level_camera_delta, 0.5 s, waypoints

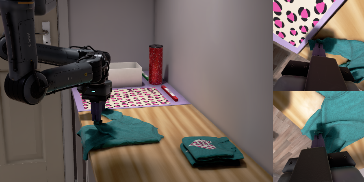R -144 536 1472, 0 100 0, 95 0 -30, 3. L -148 572 1692, 0 100 0, 70 0 -72, 3. Base. Camera 595, 0 28 96, 100 -1 0

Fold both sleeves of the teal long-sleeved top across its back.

R492507463500476500497 L500500501500500500497 B500500500
